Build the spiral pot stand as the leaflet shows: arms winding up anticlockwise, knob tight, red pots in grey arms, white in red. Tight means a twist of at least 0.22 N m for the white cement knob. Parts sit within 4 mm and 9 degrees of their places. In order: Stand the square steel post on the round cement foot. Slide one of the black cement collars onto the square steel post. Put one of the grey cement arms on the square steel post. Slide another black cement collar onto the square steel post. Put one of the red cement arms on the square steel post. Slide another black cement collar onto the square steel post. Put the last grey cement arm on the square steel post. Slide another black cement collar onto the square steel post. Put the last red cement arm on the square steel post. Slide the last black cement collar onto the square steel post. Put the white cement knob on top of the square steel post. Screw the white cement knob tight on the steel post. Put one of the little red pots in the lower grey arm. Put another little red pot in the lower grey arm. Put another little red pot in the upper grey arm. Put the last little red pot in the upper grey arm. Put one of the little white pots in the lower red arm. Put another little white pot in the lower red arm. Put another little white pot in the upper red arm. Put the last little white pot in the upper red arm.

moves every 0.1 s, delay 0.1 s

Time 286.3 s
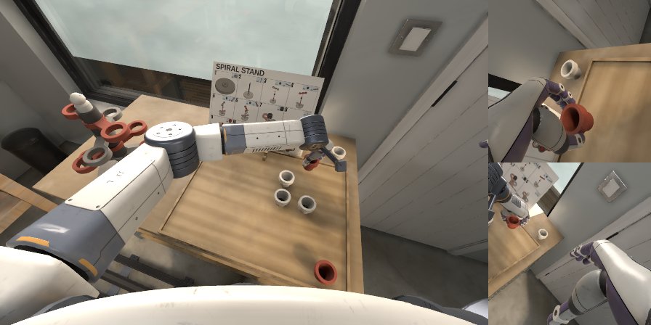C552 R611560294500600500498500600096t515488623i521606624m504606625r487607622l472604602e636568215 L555624350490599514419500441047t515486624i524424626m506424626r490460560l479460555e459572313 E500552

L446469490499482500500e456485507
L446469489499482501500e458484505
L446469489499482501500r500499499l500499498
L446470489500482501500
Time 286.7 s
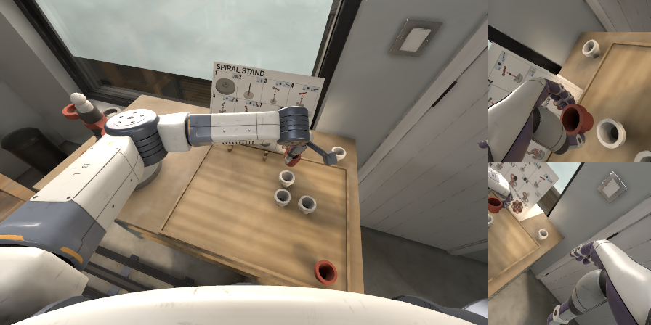C552 R611560294500600500498500600096t515488623i521606624m504606625r487607622l472604602e637568215 L535613346488599511435500424047t515486624i524424626m506424625r490459557l479459553e442566316 E500552

L445469489499481500500
L445470489499482501500r499499499
L444470489499481501500e463484495
L445472489500482501500e464482494
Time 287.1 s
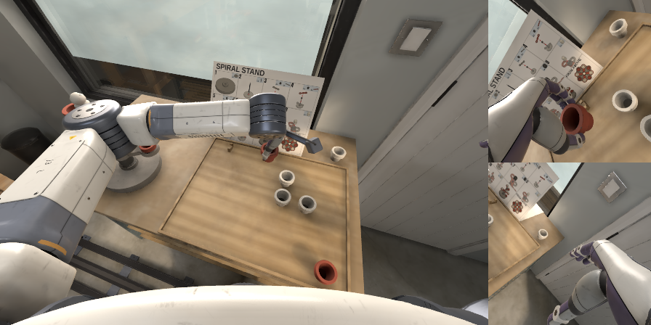C552 R611560294500600500498500600096t515488623i521606624m504606625r487607622l472604602e637567215 L515601341486599507455500411047t515486624i524424626m506424625r490458557l478459551e427562315 E500552

L443473488500481501500
L442476488499481501500
L441477488499480501500e459474486
L440481488499480500500e456458480
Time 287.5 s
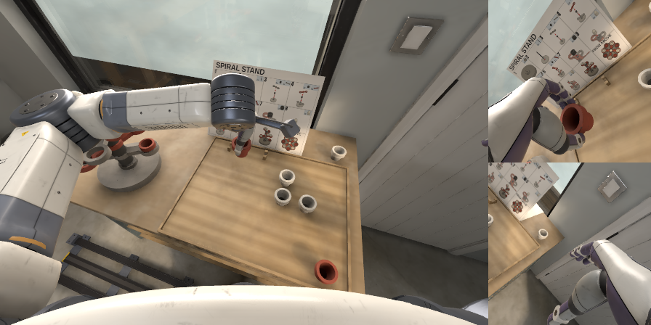C552 R611559294500600500498500600096t515488623i521606624m504606625r487607622l472604602e637567215 L491589335484599503480500402047t515486624i524424626m506424625r490458556l478459551e409553310 E500552

L439484488500480500500e455451475
L438488487499480500500e454457469
L438489488499479501500e458468468
L438494488499479501500e459476464
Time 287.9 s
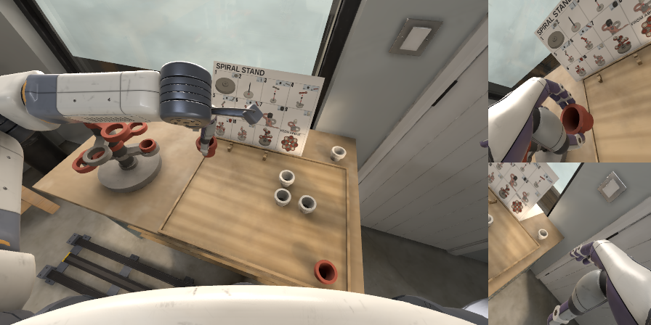C552 R611560294500600500498500600096t515488623i521606624m504606625r487607622l472604602e637568215 L471585331484599500503500400047t515486624i524424626m506424625r490458556l478459551e396541303 E500552

L437495488499479501500e458486461
L438496488500480500500e460496459
L437497487500480500500e462504457
L437498487500480501500
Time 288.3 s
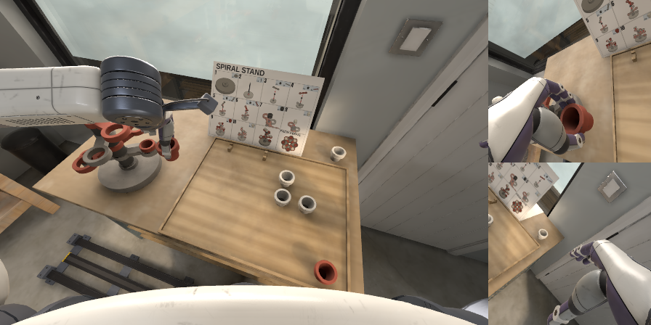C552 R611560294500600500498500600096t515488623i521606624m504606625r487607622l472604602e637568215 L445582325485599494532500405047t515486624i524424626m506424625r490458556l478459551e377536284 E500552

L438497487499479501500
L438497488499479500500
L439497491500481500500
L441499497500483500500
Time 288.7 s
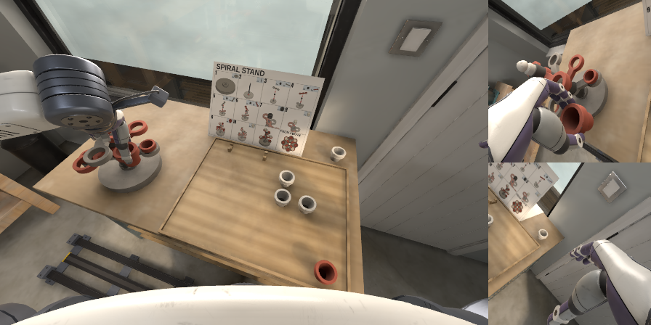C552 R611560294500600500498500600096t515488623i521606624m504606625r487607622l472604602e637568215 L424582320487599490554499416047t515486624i524424626m506424625r490458556l478459551e368539270 E500552

L446500509500487501500t499481497r500499499
L454503523
L463504531500497501500
L471505531
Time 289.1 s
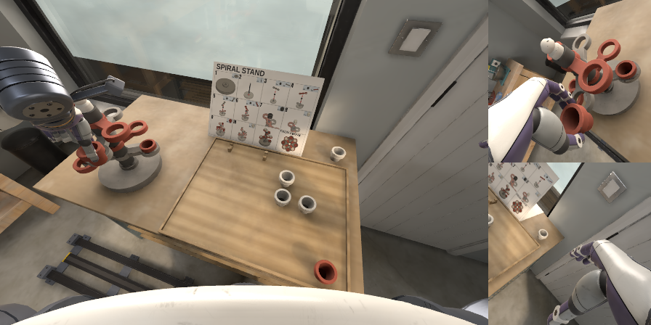C552 R611560294500600500498500600096t515488623i521606624m504606625r487607622l472604602e637568215 L402582324489599488568499426047t514486624i524424626m506424625r490457556l478459551e362544256 E500552

L480503524
L490501513
Lt502482497
hold
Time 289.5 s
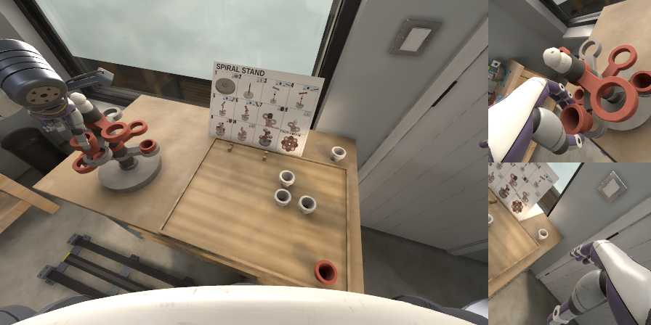C552 R611560294500600500498500600096t515488623i521606624m504606625r487607622l472604602e637568215 L394583331489599488568499427047t514486624i524424626m506424625r490457556l478459551e362544257 E500552

hold
L501507500
L501513501501500500500e500499499
L501519500
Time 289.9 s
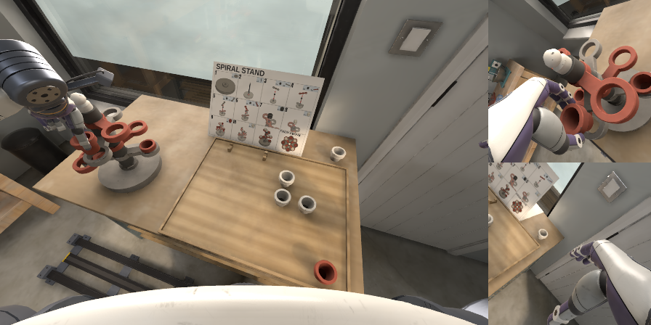C552 R611560294500600500498500600096t515488623i521606624m504606625r487607622l472604602e637568215 L395584331488599488568499427047t515486624i524424626m506424625r490457556l478459551e362545257 E500552

L500519500
L500519500
L500516500
L500510500
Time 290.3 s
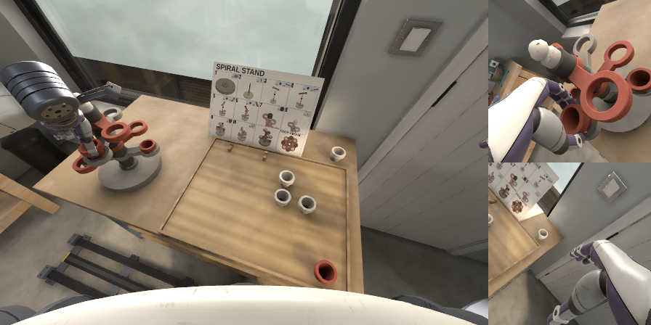C552 R611560294500600500498500600096t515488623i521606624m504606625r487607622l472604602e637568215 L395591331488599489568500427047t515486624i524424626m506424625r490457556l478459551e362545256 E500552

hold
hold
hold
Lt501486498i499507499m500507498
Lt500495500i500502500m500503500
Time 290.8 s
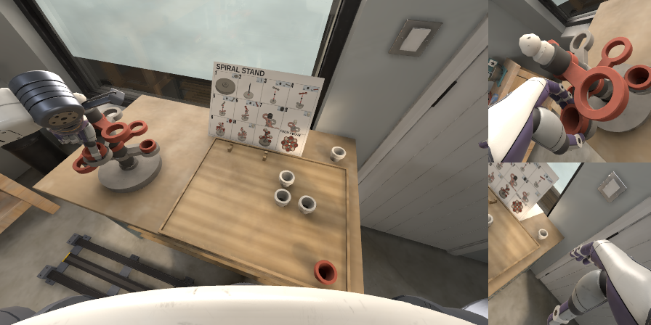C552 R611560294500600500498500600096t515488623i521606624m504606625r487607622l472604602e637568215 L395594331488599489568500427047t515486624i524424626m506424625r490457556l478459551e361546256 E500552

Lt500501500i500499500m500499500
Lt500503500i500497500m500497500
Lt500505500i500495500m500495500
Lt500507500i500490500m500491500r500501504l500500503
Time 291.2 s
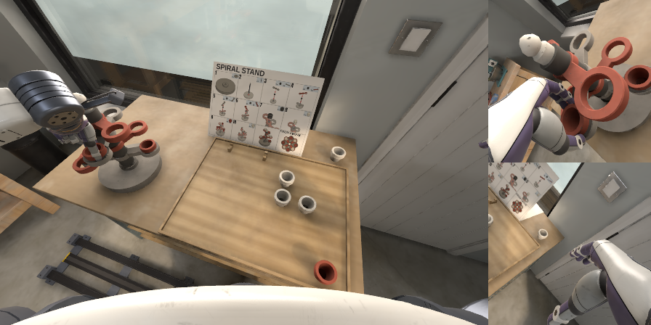C552 R611560294500600500498500600096t515488623i521606624m504606625r487607622l472604602e637568215 L395594331488599489568500427052t515489624i524422626m506421626r490457556l478459551e362546256 E500552

Lt500503500i500493500m500493500r500501503l500501503
Lm500496500r500502507l501502506
Lr500501504l500501504
Ll500500503
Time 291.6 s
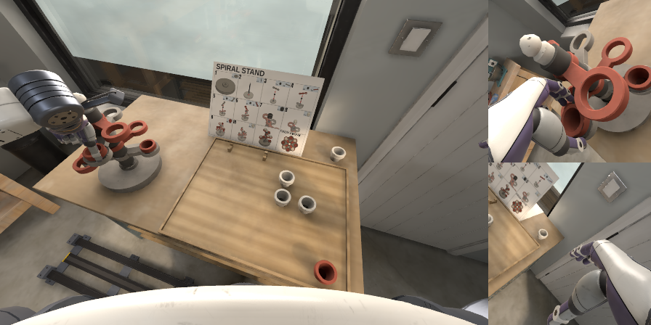C552 R611560294500600500498500600096t515488623i521606624m504606625r487607622l472604602e637568215 L395593331488599489568500427063t515493624i524415626m506414626r490459561l478460555e361546256 E500552

Lr500500502l500500502
L500499500r500500502
L500497500r500500502
L500485500r500500502l501500501
L501472500
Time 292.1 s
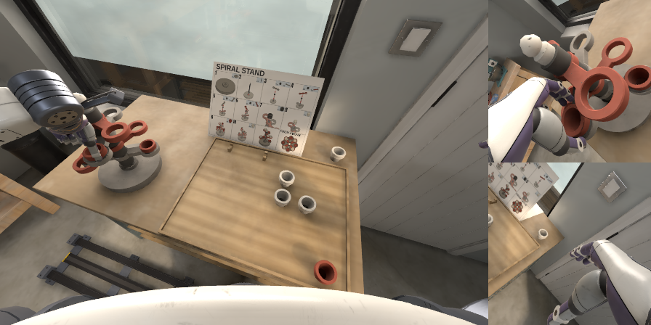C552 R611560294500600500498500600096t515488623i521606624m504606625r487607622l472604602e637568215 L395593331488599489568500427063t514492624i524415626m506414626r490459564l478460558e361546256 E500552

L502461500
L505458500500501500500r500500501l500501501
L516459498500506500500
L530463497499511499500
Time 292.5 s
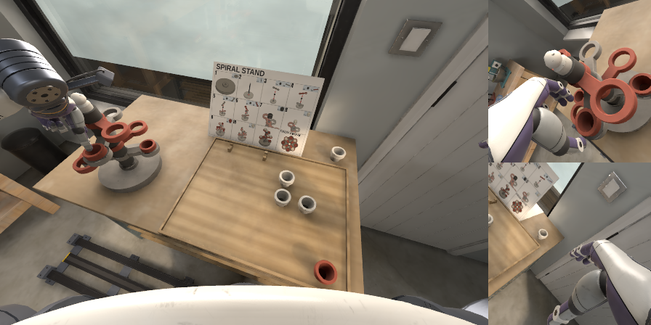C552 R611560294500600500498500600096t515488623i521606624m504606625r487607622l472604602e637568215 L395581331488599489568500427063t514492624i524415626m506414626r490459565l479461559e362543257 E500552

L546473495499516499500e509482518
L557482493499519498500
L563488492499522498500
L564490492499522498500
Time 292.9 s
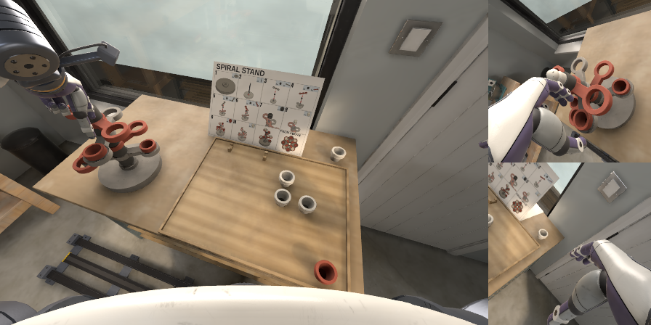C552 R611560294500600500498500600096t515488623i521606624m504606625r487607622l472604602e637567215 L410569330488599491554499416063t514492624i524414626m506414626r490459566l478461560e365537263 E500552

L563491493499522498500
L563491493499522497500
L563490493499522497500e523483530
L562490492499522497500e526482529
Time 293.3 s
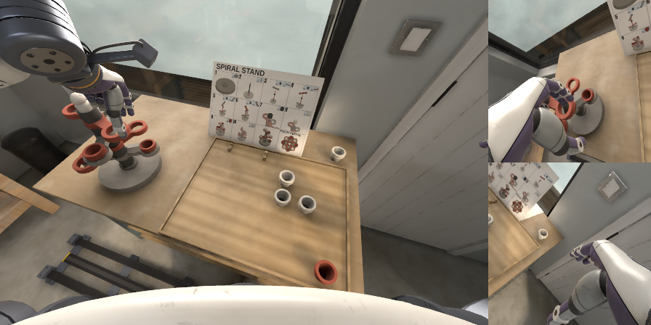C552 R611560294500600500498500600096t515488623i521606624m504606625r487607622l472604602e637567215 L438565327488599494523497403063t514492624i524414626m506414626r490459566l478461560e374531278 E500552

L562491491499522498500e528482529
L561494490499522498500
L561497488499522497500
L559502485499522497500
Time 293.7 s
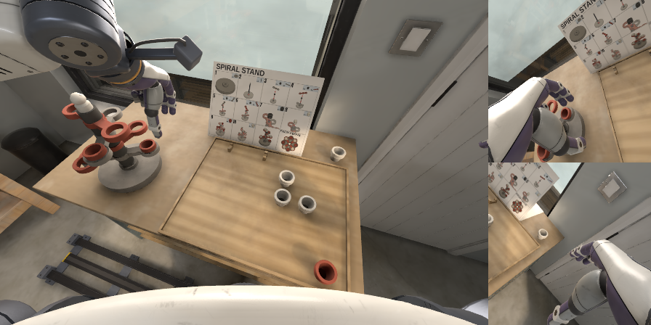C552 R611560294500600500498500600096t515488623i521606624m504606625r487607622l472604602e637567215 L461562324488599496494495400063t514492624i524414626m506414626r490459566l478461560e385525290 E500552

L557507481499522497500
L555512477499522498500e533498525
L552518473499522498500e531501523
L550523469499522498500e532505523
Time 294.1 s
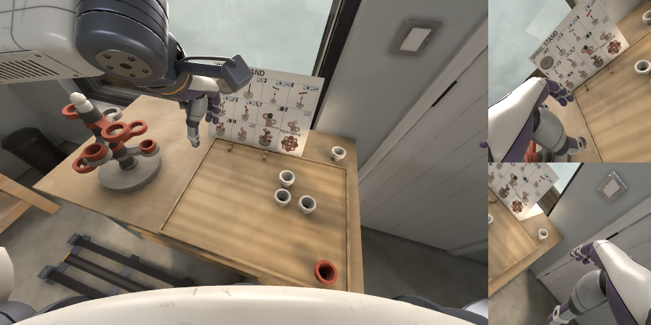C552 R611560294500600500498500600096t515488623i521606624m504606625r487607622l472604602e637567215 L480564318490599498470495405063t514492624i524414626m506414626r490459566l478461560e394524297 E500552

L547528466499521497500e533509522
L543531465499520497500
L541534464499519497500
L539535463499519498500
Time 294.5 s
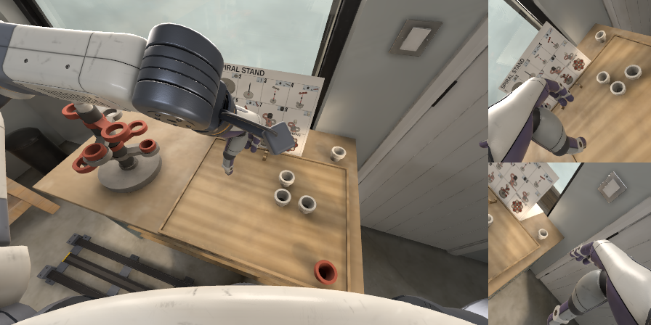C552 R611560294500600500498500600096t515488623i521606624m504606625r487607622l472604602e637567215 L499574307492600499445495417063t514492624i524414626m506414626r490459566l478461560e407526306 E500552

L539535463499519498500
L539536462499519498500
L539535463499519498500
L539535463499519498500
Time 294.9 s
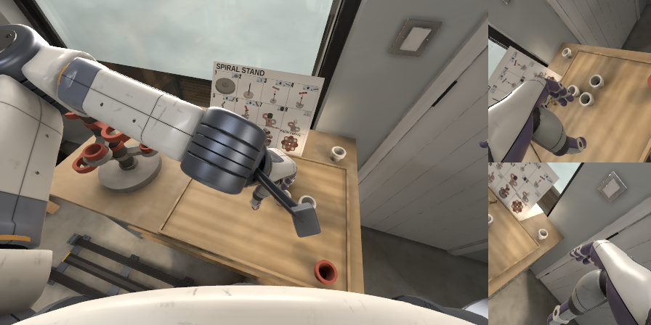C552 R611560294500600500498500600096t515488623i521606624m504606625r487607622l472604602e637567215 L514587293494600500426495433063t514492624i524414626m506414626r490459566l478461560e423534314 E500552

L539535463500519497500e548523508
L539535462500518497500
L538535463499518498500
L538535464499518498500e543549498
